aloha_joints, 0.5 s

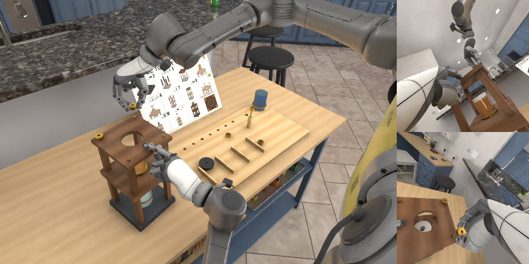R joints 85 41 -85 97 65 -48 46, 717 2 354, 0 0 -100, 78 63 0, 14, tips 16 35 133, 25 66 135, 6 65 135, -12 47 60. L joints 18 30 -65 105 -71 -73 98, 569 90 251, 87 6 -49, -49 -4 -87, 0, tips 27 -85 102, 31 -119 131, 5 -44 70, -11 -40 63. Torso joints 863. Base. Camera 186 463 836, 42 -64 -65, -83 -56 2
[0.316, 0.518, -1.129, 1.841, -1.241, -1.277, 1.706, 0.00, 0.027, -0.085, 0.102, 0.031, -0.119, 0.131, 0.005, -0.044, 0.070, -0.011, -0.040, 0.063, 1.488, 0.722, -1.478, 1.694, 1.134, -0.842, 0.802, 0.14, 0.016, 0.035, 0.133, 0.025, 0.066, 0.135, 0.006, 0.065, 0.135, -0.012, 0.047, 0.060, 0.863, 0.000, 0.000, 0.000]

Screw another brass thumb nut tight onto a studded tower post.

[0.315, 0.519, -1.130, 1.839, -1.227, -1.274, 1.696, 0.00, 0.028, -0.085, 0.102, 0.030, -0.101, 0.136, 0.006, -0.043, 0.069, -0.011, -0.040, 0.064, 1.469, 0.709, -1.484, 1.684, 1.107, -0.833, 0.811, 0.00, 0.014, 0.053, 0.127, 0.024, 0.057, 0.132, 0.007, 0.056, 0.131, -0.011, 0.046, 0.060, 0.863, 0.000, 0.000, 0.000]
